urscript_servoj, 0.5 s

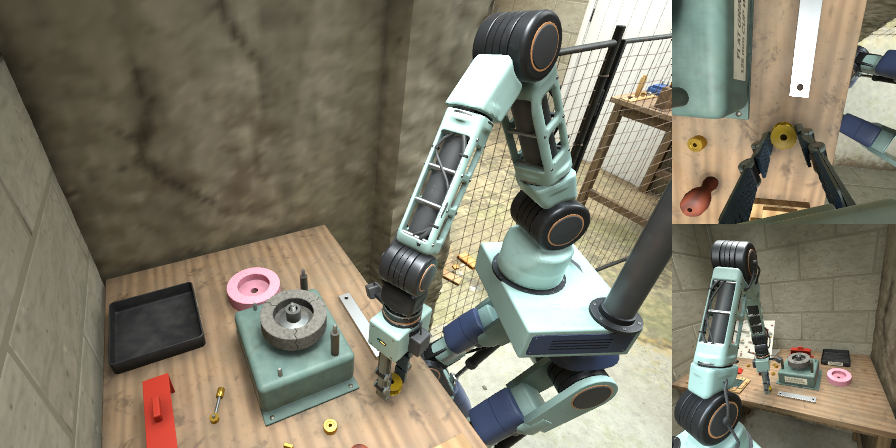R joints -9 23 25 128 -18 32 -86, 348 192 842, 0 0 -100, -74 -68 0, 40. Torso joints 306. Base. Camera 474 648 1527, -3 -82 -58, -100 4 0
servoj([-0.1625, 0.4013, 0.4277, 2.2322, -0.3055, 0.5598, -1.4940])
rq_move(180)
set_torso([0.306])
set_base([0.000, 0.000, 0.0000])

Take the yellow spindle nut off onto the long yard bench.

servoj([-0.1414, 0.3865, 0.4413, 2.2382, -0.2888, 0.5616, -1.5156])
rq_move(152)
set_base([0.000, 0.000, -0.0001])
